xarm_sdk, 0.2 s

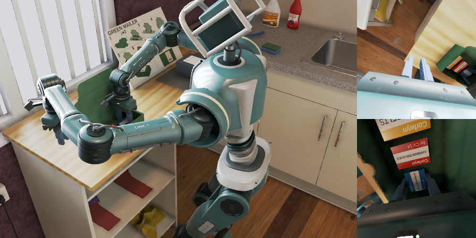R 453 7 927, 0 0 -100, 98 -21 0, 45. L 494 323 1060, 0 0 -100, 13 -99 0, 18. Base. Camera -248 1047 1832, 33 -74 -59, -92 -40 -1
right.set_servo_cartesian([453.2, 7.3, 927.0, 180.0, 0.1, 77.8])
right.set_gripper_position(344)
left.set_servo_cartesian([494.4, 323.2, 1060.1, 179.9, -0.1, 7.2])
left.set_gripper_position(143)
base.move(0.0, 0.0, 0.0)

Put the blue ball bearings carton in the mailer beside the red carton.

right.set_servo_cartesian([453.2, 7.3, 920.0, 180.0, 0.0, 77.8])
right.set_gripper_position(323)
left.set_servo_cartesian([494.3, 323.2, 1060.2, 179.9, -0.1, 7.2])
base.move(0.1, 0.0, 0.0)
